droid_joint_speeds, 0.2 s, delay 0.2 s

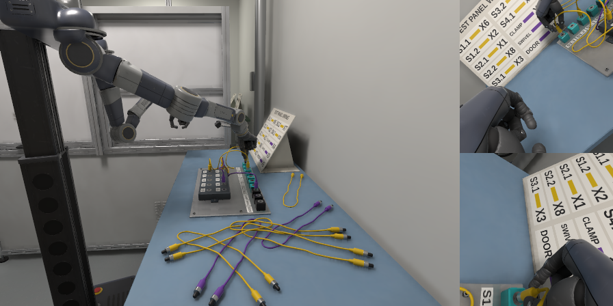R joints 3 63 -77 33 72 -36 -17, 676 4 73, 7 -3 -100, 74 67 3, 1, tips 14 35 124, 16 57 126, 7 45 63, -10 42 56, -22 42 51. L joints 7 14 26 113 25 -104 -48, 420 292 176, 0 0 -100, -91 42 0, 10, tips 17 -30 106, 18 -65 108, 6 -44 74, -10 -40 66, -21 -39 60. Torso joints 727. Base. Camera 190 -1059 405, 34 90 -26, 93 -36 -1

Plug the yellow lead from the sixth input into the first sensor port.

[-0.01, -0.03, 0.01, -0.03, 0.00, 0.03, -0.03, 1.00, 0.000, 0.000, 0.000, 0.000, 0.000, 0.000, 0.000, 0.000, 0.000, 0.000, 0.000, 0.000, 0.000, 0.000, 0.000, 0.00, 0.00, 0.00, -0.01, 0.00, 0.00, 0.00, 0.90, 0.000, 0.000, 0.000, 0.000, 0.000, 0.000, 0.000, 0.000, 0.000, 0.000, 0.000, 0.000, 0.000, 0.000, 0.000, 0.000, 0.000, 0.000, 0.00]
